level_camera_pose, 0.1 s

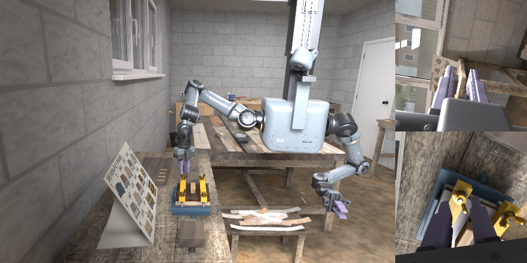R -56 463 1075, 0 100 0, 80 0 60, 28. L 650 577 914, -14 1 -99, -1 100 1, 20. Base. Camera 597, 1 24 97, 100 -3 0
R486616519500600500580500560028 L662644479486501401499600501020 B500500500

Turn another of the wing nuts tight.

R489614519500600500570500572028 L663644479
